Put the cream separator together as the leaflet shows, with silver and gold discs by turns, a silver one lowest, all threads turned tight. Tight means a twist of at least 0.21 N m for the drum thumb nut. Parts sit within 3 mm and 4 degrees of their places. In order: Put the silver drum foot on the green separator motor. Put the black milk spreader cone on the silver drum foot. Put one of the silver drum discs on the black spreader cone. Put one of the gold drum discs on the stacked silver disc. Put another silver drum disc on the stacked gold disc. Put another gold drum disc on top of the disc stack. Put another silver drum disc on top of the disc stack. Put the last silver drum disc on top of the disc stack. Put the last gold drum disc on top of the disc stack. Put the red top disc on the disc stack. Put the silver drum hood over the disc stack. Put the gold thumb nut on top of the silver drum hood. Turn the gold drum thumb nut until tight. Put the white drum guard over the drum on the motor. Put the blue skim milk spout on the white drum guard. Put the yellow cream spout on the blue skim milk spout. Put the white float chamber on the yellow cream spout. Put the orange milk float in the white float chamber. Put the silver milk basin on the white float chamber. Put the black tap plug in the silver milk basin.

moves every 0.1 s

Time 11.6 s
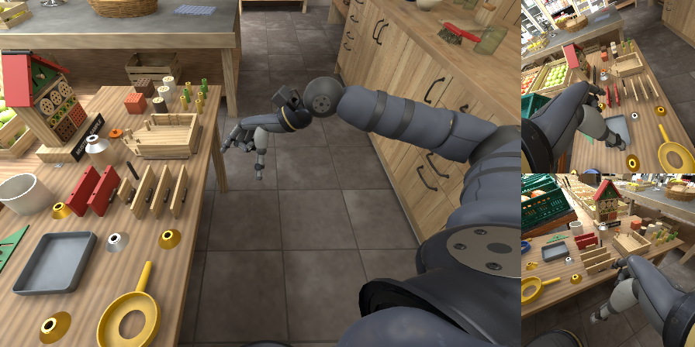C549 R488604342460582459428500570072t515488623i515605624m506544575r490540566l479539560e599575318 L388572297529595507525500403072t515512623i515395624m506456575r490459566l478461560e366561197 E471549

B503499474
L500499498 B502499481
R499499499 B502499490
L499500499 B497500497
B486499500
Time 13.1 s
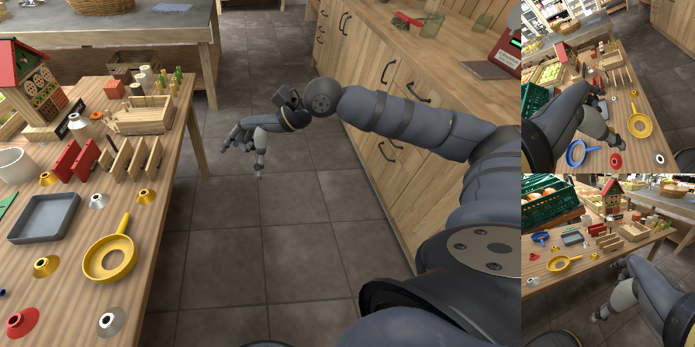C549 R487603342460582459428500570072t515488623i515605624m506544575r490540566l479539560e599575320 L387571297529595509526501403072t515512623i515395624m506456575r490459566l478461560e365562200 E471549

B498500507
B499500521
R498500500 B497500537
L499498495 B495500549
R499498497 B493500558
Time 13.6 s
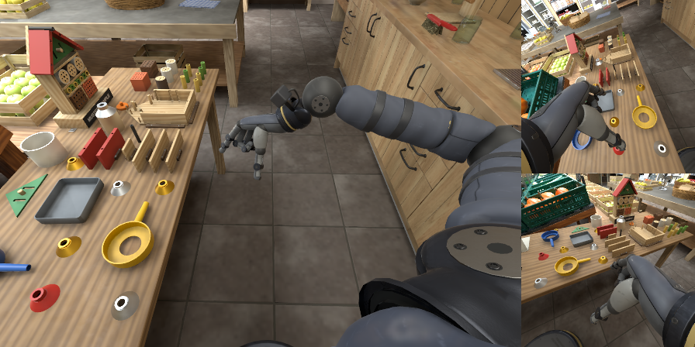C549 R487604342460582459428500570072t515488623i515605624m506544575r490540566l479539560e602575316 L387572297529595508526500403072t515512623i515395624m506456575r490459566l478461560e365561202 E471549

R499500499500499500500 L499500498 B492500565
B491500570
B491500574
B491500576
R500499499 B491500576
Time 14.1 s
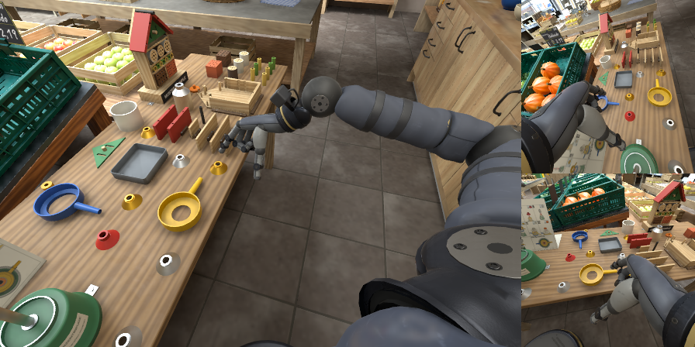C549 R487604342460582458428500569072t515488623i515605624m506544575r490540566l479539560e602575316 L387572297529595508526500403072t515512623i515395624m506456575r490459566l478461560e365561203 E471549

B491500573
B492500567
B493500558
B494500548
B496500537
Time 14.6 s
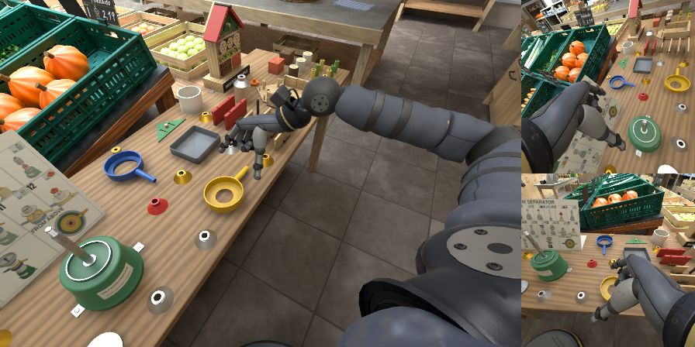C549 R487604342460582458428500569072t515488623i515605624m506544575r490540566l479539560e601575317 L387572297529595508526500403072t515512623i515395624m506456575r490459566l478461560e365561200 E471549

L501500501 B497500525
R501500501 B499500512
R502500501500501500500 L502500502
hold
hold
